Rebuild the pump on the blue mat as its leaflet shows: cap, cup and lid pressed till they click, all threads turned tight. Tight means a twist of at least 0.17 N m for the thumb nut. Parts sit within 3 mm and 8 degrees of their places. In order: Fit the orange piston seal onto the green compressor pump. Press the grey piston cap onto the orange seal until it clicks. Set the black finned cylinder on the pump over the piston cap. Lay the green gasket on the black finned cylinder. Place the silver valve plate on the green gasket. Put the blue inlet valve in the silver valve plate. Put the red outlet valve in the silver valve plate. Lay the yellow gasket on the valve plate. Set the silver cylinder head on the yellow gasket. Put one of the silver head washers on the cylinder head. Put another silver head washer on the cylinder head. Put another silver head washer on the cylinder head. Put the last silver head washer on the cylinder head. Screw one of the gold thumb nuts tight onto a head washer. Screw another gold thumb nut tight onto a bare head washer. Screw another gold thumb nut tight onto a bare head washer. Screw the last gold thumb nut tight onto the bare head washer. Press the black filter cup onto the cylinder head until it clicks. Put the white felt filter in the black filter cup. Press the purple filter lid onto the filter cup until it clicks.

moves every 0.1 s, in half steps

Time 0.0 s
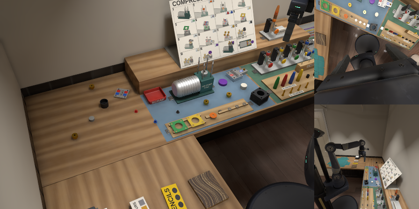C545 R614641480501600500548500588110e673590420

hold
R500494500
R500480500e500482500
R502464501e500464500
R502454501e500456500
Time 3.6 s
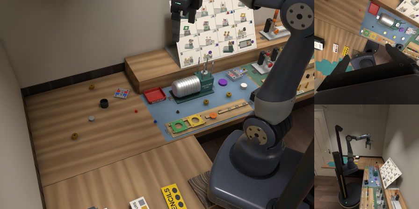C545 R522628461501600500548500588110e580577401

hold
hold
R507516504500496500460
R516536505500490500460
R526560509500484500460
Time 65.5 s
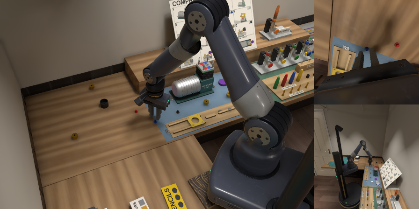C545 R500733466501600500412501548020e533601439

R502498501
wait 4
R501514498
R501528498502500501500
R501532498
R501526498
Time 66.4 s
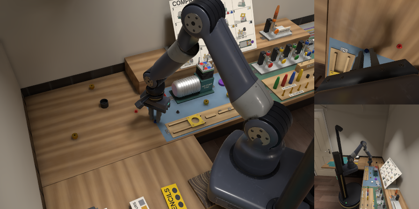C545 R500737466500600500412500548020e531604440

R503516500
hold
hold
R501498498500500500496
hold
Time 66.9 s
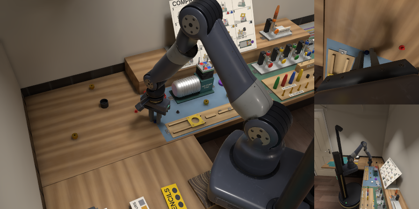C545 R500739466500600500412500548017e530605441

R501498498500500500496
hold
R502498501500498500497
hold
R503500500500500500497
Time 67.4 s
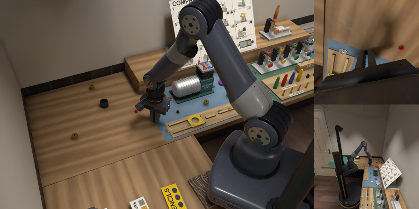C545 R500739466500600500412500547010e530605441

R501500498
hold
R501500498500500500497
hold
hold
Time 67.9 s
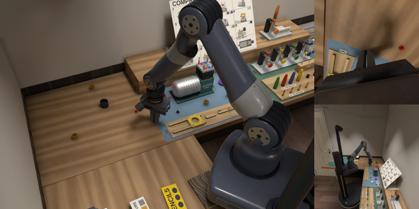C545 R500739466500600500412500547006e530605441

R502480501
R505458504500502500500
R517436514500506500500
R534428528500510500500
R551428545499516502500
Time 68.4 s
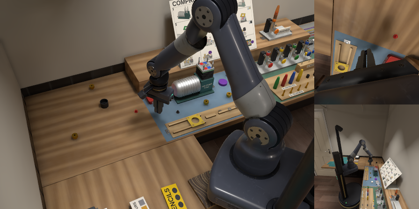C545 R503727469500600500414500551006e538598438

R564434557500522500500
R570436563500524500500
R571436565500524500500
R569440564500524500500
R571442565501526498500
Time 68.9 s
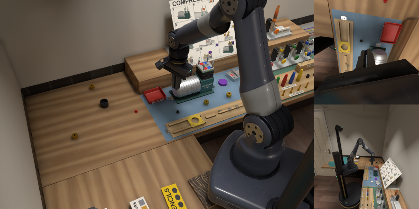C545 R521710486499600500427500568006e555590438

R572444564501526498500
R573446565500524500500
R575450566500524500500
R574452568501526498500
R574454568501526498500
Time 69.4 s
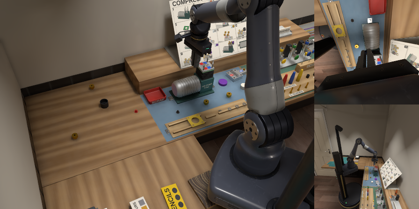C545 R543694506500600500448500585006e566588439

R574460568500526500500
R567482560500524500500
R552510547500518500500
R530538527500510497500
R511554509
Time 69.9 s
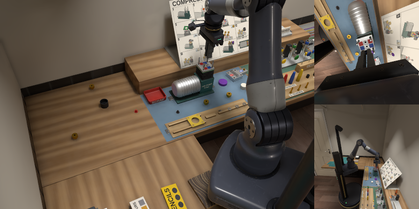C545 R557696518500600500462500593006e571591447

R500554500
R498544499
R498524499
R501506498
hold
